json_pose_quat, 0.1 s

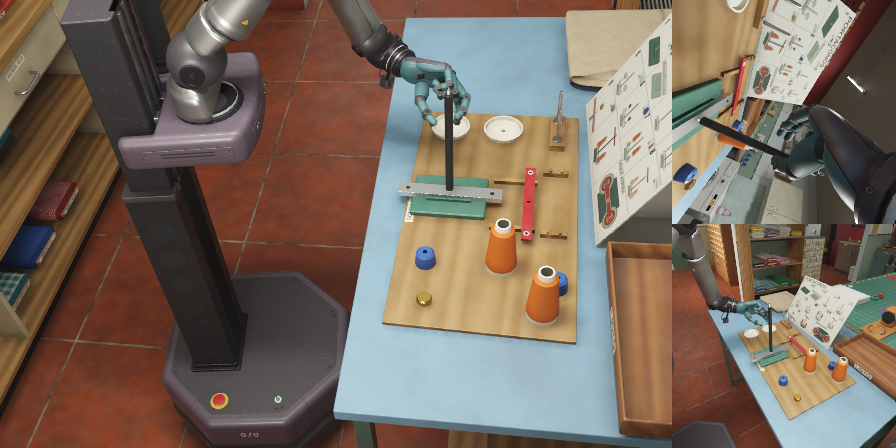R 525 -54 191, 14 -95 -29, 99 14 0, 31, tips 15 24 124, 24 69 126, 7 70 126, -10 40 66, -22 39 60. Base. Camera 465 -1248 1186, -10 68 -73, 99 3 -11
{"arm": {"position": [0.525, -0.054, 0.191], "rotation": [0.451, 0.525, 0.607, -0.391], "gripper": 0.031, "thumb": [0.015, 0.024, 0.124], "index": [0.024, 0.069, 0.126], "middle": [0.007, 0.070, 0.126], "ring": [-0.010, 0.040, 0.066], "little": [-0.022, 0.039, 0.060]}, "base": [0.000, 0.000, 0.000]}

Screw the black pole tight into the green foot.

{"arm": {"position": [0.523, -0.040, 0.211], "rotation": [0.451, 0.525, 0.607, -0.392], "index": [0.024, 0.070, 0.126], "little": [-0.021, 0.039, 0.060]}}
